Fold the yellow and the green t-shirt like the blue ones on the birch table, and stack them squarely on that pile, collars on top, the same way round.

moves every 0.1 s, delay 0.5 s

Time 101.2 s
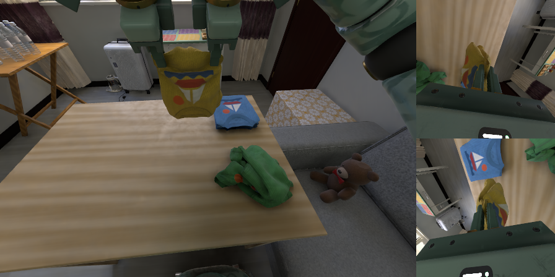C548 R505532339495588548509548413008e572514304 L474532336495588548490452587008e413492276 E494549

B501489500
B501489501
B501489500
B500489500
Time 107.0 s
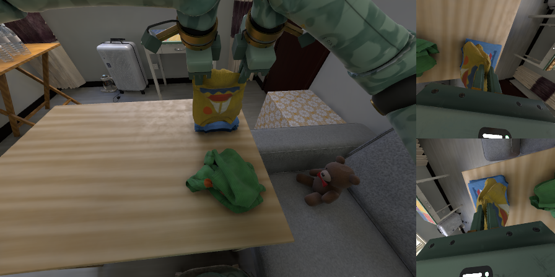C548 R525547347495588547510548413008e589531303 L494547344495588548490452587008e432499286 E494549

R499508513 L499508513502500500500
R499507510502500500500 L499507510
R499505508e495511501 L499505508
R499503504
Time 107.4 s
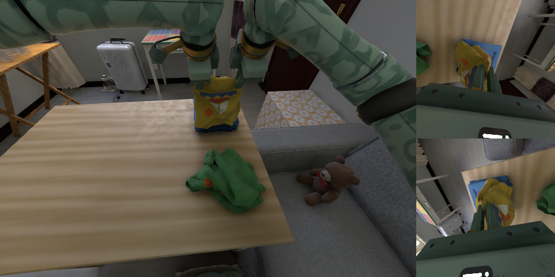C548 R524554353495588548510548413008e587537304 L494554349494587548491452587008e433504288 E494549

L500500501
R500499499 L500499499501500500500
L500499499
hold
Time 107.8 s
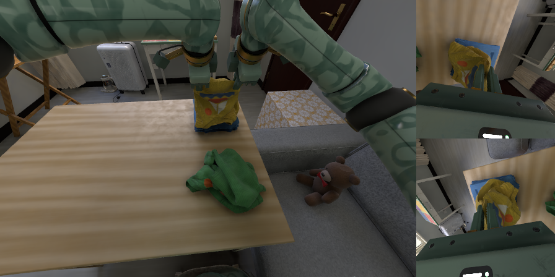C548 R524558358495586550510550414008e585543305 L493558355494587550491450586008e434509290 E494549

hold
hold
hold
hold
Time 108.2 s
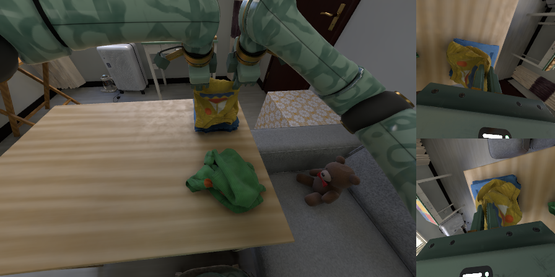C548 R524558359495586550509551414008e584544305 L493558355494586550491449586008e434509290 E494549

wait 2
R500502502 L500502502
R499505506 L500505505
R499508509501500500500 L499509509501500500500
R499510511 L498510511
R499512513502500501500 L498512513502500500500
R498514515502500501500 L499514515502500500500
R498516517503500500500 L498516517503500500500
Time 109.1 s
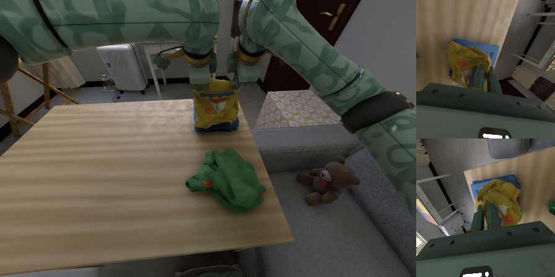C548 R524558359495586550509551414008e584544305 L493558356494586550491449586008e434509291 E494549

R498517519503500500500 L498517519503500500500
R498519519503500500500 L498518520503500500500
R498519520504500500500 L498519520503500500500
R497519520504500501500 L497519520504500500500
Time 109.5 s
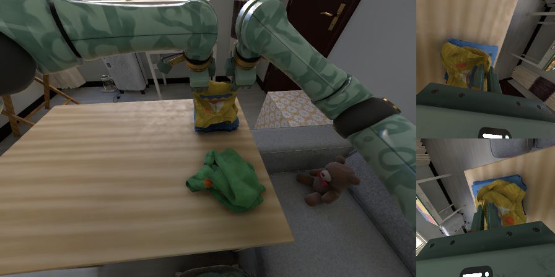C548 R523563364495586551509552415008e582548305 L492563360494586551491448585008e435513292 E494549

R497519520504500501500 L498519520504500500500
R498519520504500501500 L498518520504500501500
R498518519504500500500 L498517519504500501500
R498516518504500500500 L498516518504500500500
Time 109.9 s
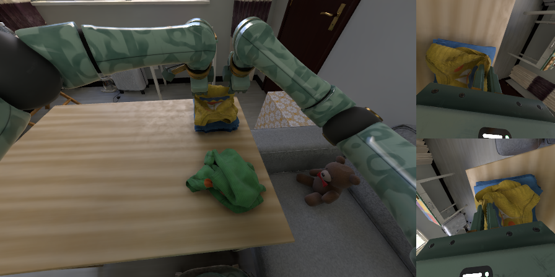C548 R523570371495584554509554417008e579554305 L492570368494584554491445583008e438520294 E494549

R497514516504500500500 L498515516504500500500
R498513514504500501500 L499513514504500500500
R499512512503500501500 L499511512503500500500
R499510510 L499509510503500500500
